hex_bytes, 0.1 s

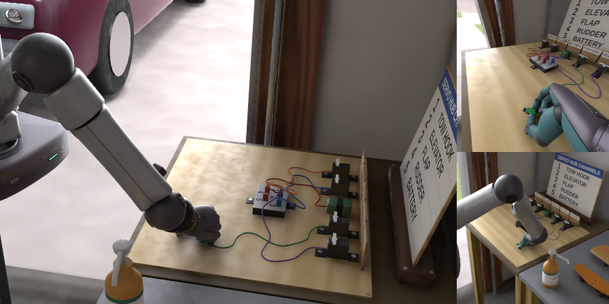R -46 836 1139, -24 85 47, 88 -1 47, 2, tips 18 33 106, 18 58 108, 6 44 74, -10 40 66, -21 39 59. Camera 833, 2 48 88, 100 -4 0

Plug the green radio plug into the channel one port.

800800800800800800FFF80C8677CC8147A87C68008007EC8008007EC8008067F2
